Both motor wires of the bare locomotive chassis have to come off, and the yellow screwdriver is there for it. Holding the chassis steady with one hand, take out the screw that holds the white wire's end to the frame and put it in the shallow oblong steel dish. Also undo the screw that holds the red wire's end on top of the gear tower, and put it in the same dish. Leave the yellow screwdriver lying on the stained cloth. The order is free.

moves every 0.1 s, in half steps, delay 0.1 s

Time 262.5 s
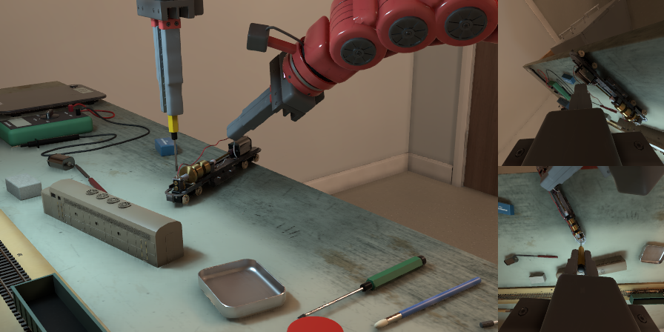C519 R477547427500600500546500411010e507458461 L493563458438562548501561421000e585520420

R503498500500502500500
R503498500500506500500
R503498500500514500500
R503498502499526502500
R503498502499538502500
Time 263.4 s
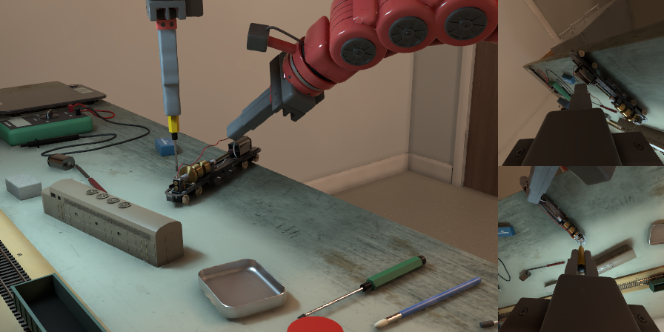C519 R477547427500600500508500400010e507458461 L493563458438562548501561421000e585520420

R502498501500588500500e500506497 Le497500500
R502498501500594500500
R503498500500598500500
R504498498502600501500
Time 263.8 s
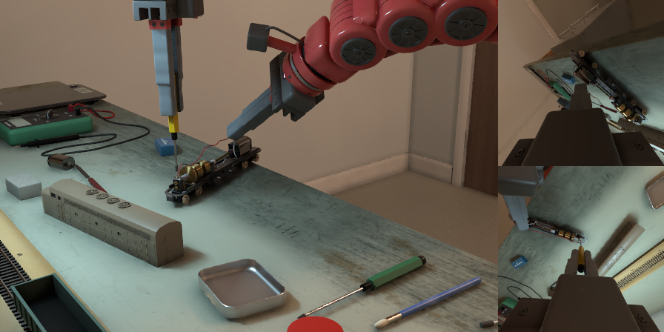C519 R477547427500600500465500406010e507458461 L493563458438562548501561421000e585520419

R504496498502600501500
R503496500500598500500
R502496501500596500500
R502496501500590500500e498508499
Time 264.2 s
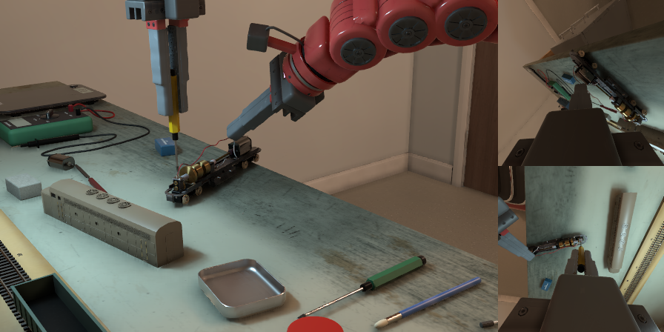C519 R477547427500600500421500439010e507457461 L493563458438562548501561421000e585520419

R502498501500582500500
R502498501500574500500
R503498502500564500500
R503498502500554500500
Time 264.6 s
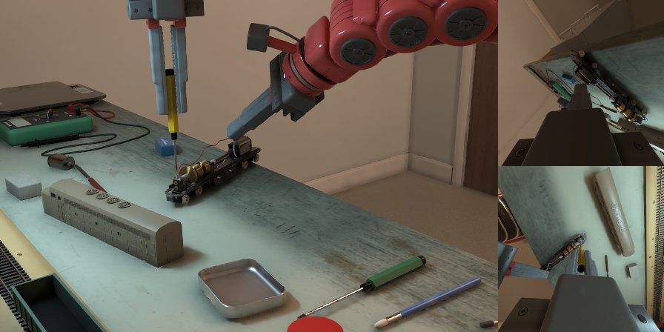C519 R477547427500600500402500481010e507458461 L493563458438562548501561421000e585520419

R503498500500540500500
R503498500500528500500
hold
hold
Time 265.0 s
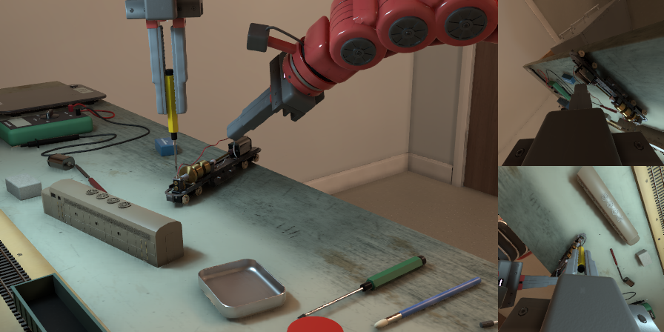C519 R477547427500600500400500503010e507458461 L493563458438562548501561421000e585520419

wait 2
R502500501
R502504501
hold
R503504500
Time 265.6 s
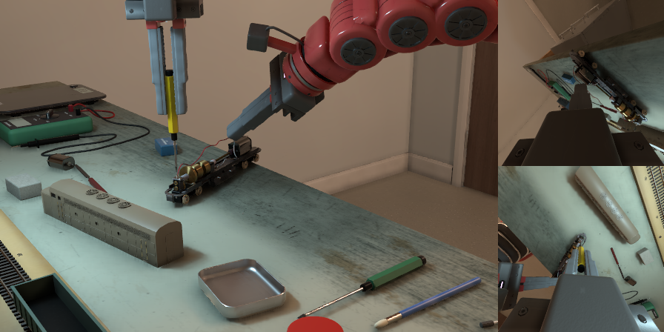C519 R477547427500600500400500505010e507458461 L493563458438562548501561421000e585520419

hold
hold
hold
R502500501
